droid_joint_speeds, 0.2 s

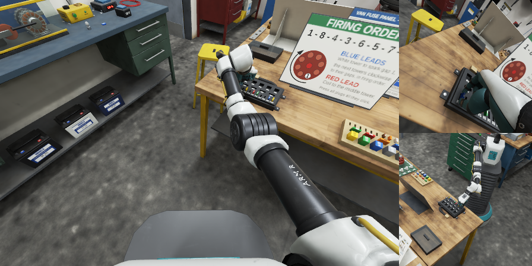R joints 68 -7 32 -31 -67 46, 743 -214 51, 4 -2 -100, 81 -58 5, 4, tips 15 33 124, 16 60 125, 6 45 62, -10 43 56, -22 42 51. Torso joints 301. Base. Camera 100 -3 531, 59 -1 -81, -1 -100 0

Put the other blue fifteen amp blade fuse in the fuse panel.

[-0.02, 0.00, 0.01, 0.00, 0.01, 0.00, 1.00, 0.000, 0.000, 0.000, 0.000, 0.000, 0.000, 0.000, 0.000, 0.000, 0.000, 0.000, 0.000, 0.000, 0.000, 0.000, 0.000, 0.000, 0.000, 0.00]
